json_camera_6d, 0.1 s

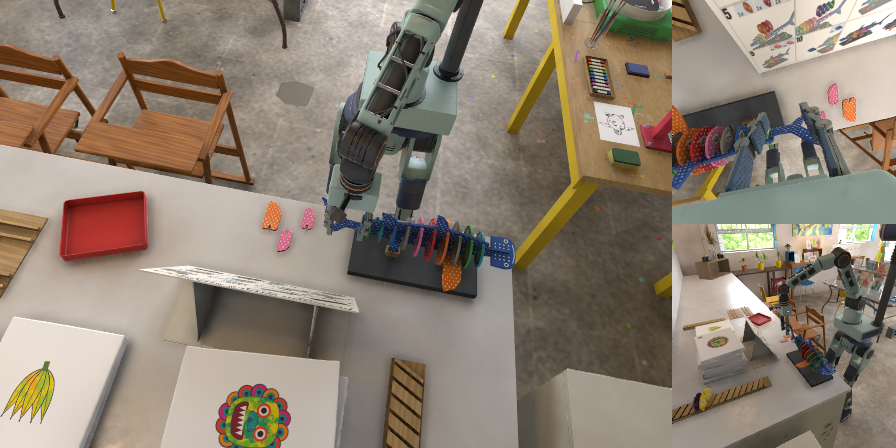R 22 11 1074, -9 52 85, -98 -19 1, 56. Base. Camera 1100, 9 -54 -83
{"arm": {"position": [0.022, 0.011, 1.074], "rotation": [-0.165, 0.832, -0.529, -0.982, -0.189, 0.009], "gripper": 0.056}, "base": [0.000, 0.000, 0.000]}

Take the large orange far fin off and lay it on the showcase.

{"arm": {"position": [0.079, 0.023, 1.066], "rotation": [-0.166, 0.840, -0.517, -0.983, -0.183, 0.018], "gripper": 0.056}, "base": [0.000, 0.000, 0.000]}
